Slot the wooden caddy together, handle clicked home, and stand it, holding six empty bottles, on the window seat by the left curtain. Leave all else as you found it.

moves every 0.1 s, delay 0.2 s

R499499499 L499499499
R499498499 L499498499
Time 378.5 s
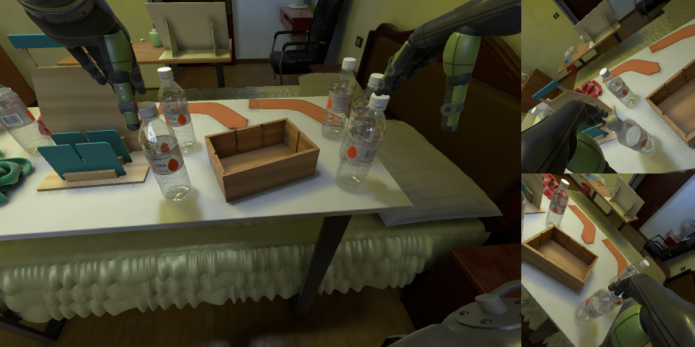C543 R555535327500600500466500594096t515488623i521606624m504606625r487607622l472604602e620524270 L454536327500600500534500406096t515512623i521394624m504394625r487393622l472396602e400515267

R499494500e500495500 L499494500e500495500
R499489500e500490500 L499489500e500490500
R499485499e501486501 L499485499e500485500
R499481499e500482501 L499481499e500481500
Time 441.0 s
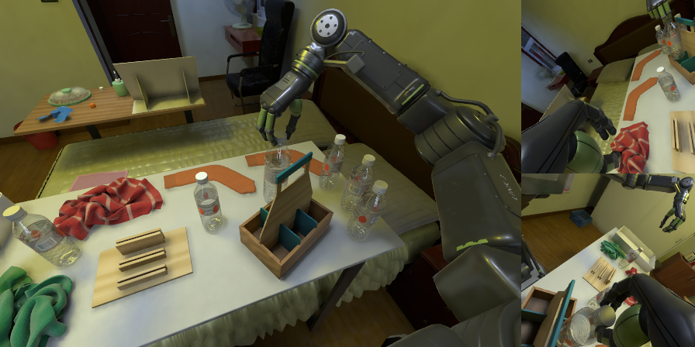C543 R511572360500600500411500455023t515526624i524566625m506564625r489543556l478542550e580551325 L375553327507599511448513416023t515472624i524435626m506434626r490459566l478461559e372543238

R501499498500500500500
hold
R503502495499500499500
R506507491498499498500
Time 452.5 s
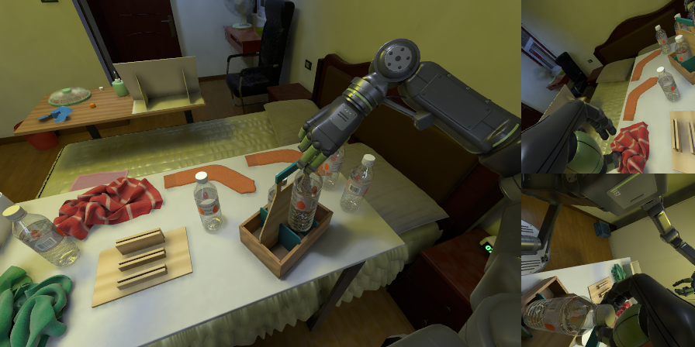C543 R525578342468591527436501423019t514528624i524565625m506559625r490543556l478542551e607559306 L375552327506599511448513416023t515472624i524435626m506434626r490459566l478461559e372543238

R501523498
R500528499
R500531500
R500533499
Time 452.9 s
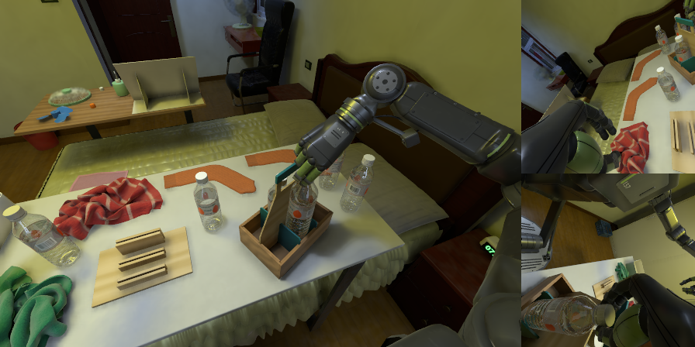C543 R525589342468591527436501423019t514528624i524565625m506559625r490543556l478542551e609560304 L375552327506599511448513416023t515472624i524435626m506434626r490459566l478461559e372543238

R501527499
R501520499
R501510499
hold
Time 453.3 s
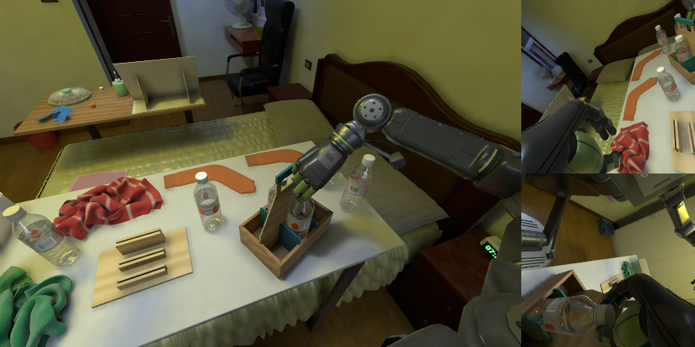C543 R525601342468591527437501423019t514528624i524565625m506559625r490543556l478542551e610563303 L375552327506599511448513416023t515472624i524435626m506434626r490459566l478461559e372543238

R500499499
hold
Rt501506499i499496499m500498499
Rt500502500i500499500m500499500
Rt500499500i500501500m500501500
Rt500497500i500503500m500503500
Rt500495500i500505500m500505500
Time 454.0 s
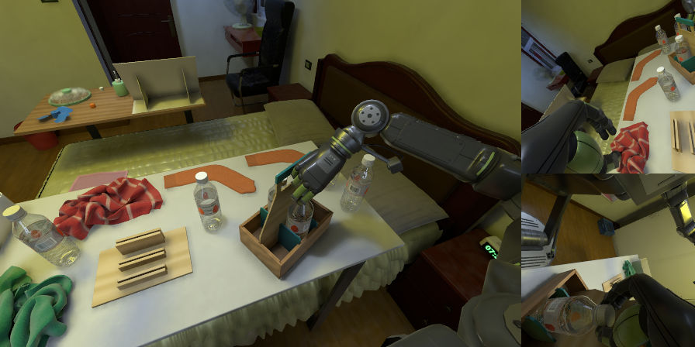C543 R525602342468591527436501423021t514526625i524566625m506559626r490543556l478542551e610564303 L375552327506599511448513416023t515472624i524435626m506434626r490459566l478461559e372543238

Rt501487500i500514500m500520500r500498503l501499504
Rt501490500i500510500m500517500r500499503l500499503
Rt501494500r500498506l501498506
Ri500501500r500499504l500500503
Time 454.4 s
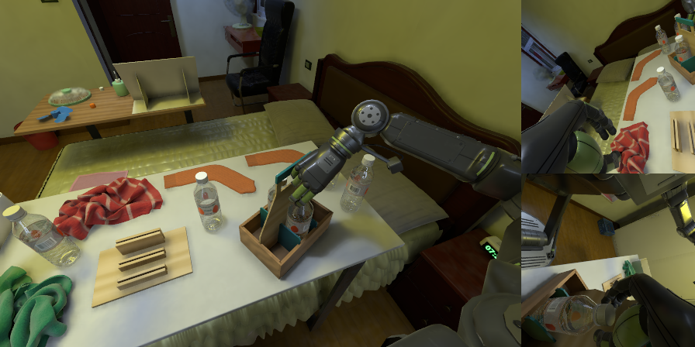C543 R525602342468591527436501423045t515516625i524577625m506576626r490542558l478541554e610564303 L375552327506599511448513416023t515472624i524435626m506434626r490459566l478461559e372543238

Rl500500503
Rr500500502l500500502
Rr500500502l500500502
R500497499
R500488499r500500502l501500501
